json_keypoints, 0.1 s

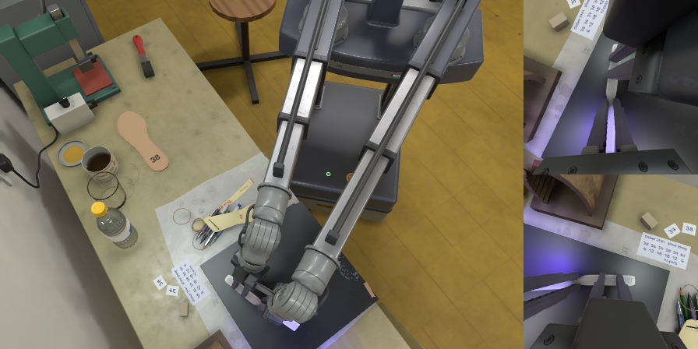R 827 -254 26, 30 -18 -94, -51 -86 0, 20. L 853 -190 22, -7 -29 -95, -97 23 0, 10. Camera 1017 -154 1077, -43 -10 -90, -20 98 -1
{"right": {"points": [790.5, -232.9, 138.2, 837.2, -237.1, 25.9, 816.9, -271.3, 25.8]}, "left": {"points": [861.5, -154.6, 136.1, 838.7, -186.5, 21.7, 867.5, -193.3, 21.7]}}

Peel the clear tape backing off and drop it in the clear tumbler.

{"right": {"points": [793.0, -234.2, 136.6, 837.8, -237.6, 23.6, 817.5, -271.9, 23.6]}, "left": {"points": [861.8, -155.3, 135.7, 839.1, -187.5, 21.4, 867.4, -194.2, 21.4]}}
